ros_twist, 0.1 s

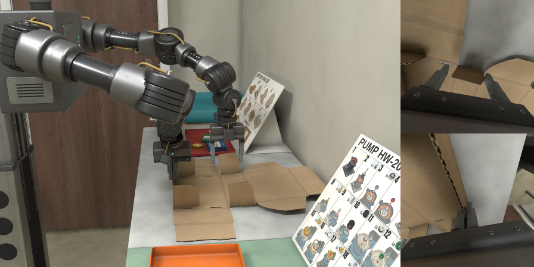R 417 -97 47, 0 34 -94, -100 1 0, 2. L 603 -6 59, 1 0 -100, 100 -1 1, 83. Base. Camera 402 -1291 536, 8 96 -28, 100 -9 -2

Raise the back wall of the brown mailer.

right_twist: {linear: {x: 0.000, y: 0.000, z: 0.000}, angular: {x: 0.00, y: 0.00, z: 0.00}}
right_gripper: {position: 0.000}
left_twist: {linear: {x: -0.057, y: 0.000, z: 0.055}, angular: {x: 0.00, y: 0.00, z: 0.00}}
left_gripper: {position: 0.082}
cmd_vel: {linear: {x: 0.000, y: 0.000}, angular: {z: 0.00}}
